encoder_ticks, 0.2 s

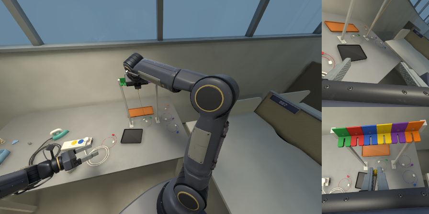R joints -24 15 -12 80 141 -59 41, 576 -254 482, 57 -20 -79, -36 -93 -2, 8. L joints 8 39 -9 103 66 67 64, 486 96 253, 15 -94 -32, -86 -29 42, 110. Torso joints 533. Camera 42 -48 814, 61 -43 -66, -57 -82 0
1778,2222,1915,2958,3651,1381,2514,8,2143,2491,1949,3225,2798,2806,2772,110,533

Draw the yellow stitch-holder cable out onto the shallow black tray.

1762,2218,1924,2983,3645,1384,2540,0,2143,2491,1949,3225,2799,2806,2772,110,533
